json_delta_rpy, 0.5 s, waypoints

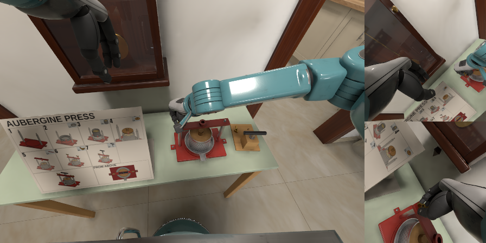R 471 -2 181, 0 0 -100, 85 53 0, 9, tips 14 33 124, 21 56 125, 4 58 125. L 398 124 452, 0 0 -100, -100 0 0, 32, tips 15 -23 125, 21 -70 126, 4 -70 125. Base. Head -2 52. Camera 148 -3 602, 62 -2 -79, -4 -100 0

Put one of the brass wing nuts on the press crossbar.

{"right": {"position": {"x": 2.2, "y": 0.0, "z": 0.1}, "rotation": {"roll": 0.2, "pitch": 0.0, "yaw": -17.0}, "grip": 0.00, "thumb": {"thumb_x": 2.7, "thumb_y": 5.5, "thumb_z": -1.0}, "index": {"index_x": -0.8, "index_y": -2.8, "index_z": -0.8}, "middle": {"middle_x": 0.3, "middle_y": -2.6, "middle_z": -0.8}}, "left": {"position": {"x": 0.1, "y": 0.3, "z": 0.1}, "thumb": {"thumb_x": 0.1, "thumb_y": 0.0, "thumb_z": 0.0}, "index": {"index_x": 0.0, "index_y": -0.4, "index_z": -0.3}, "middle": {"middle_x": 0.7, "middle_y": 0.2, "middle_z": 0.6}}}
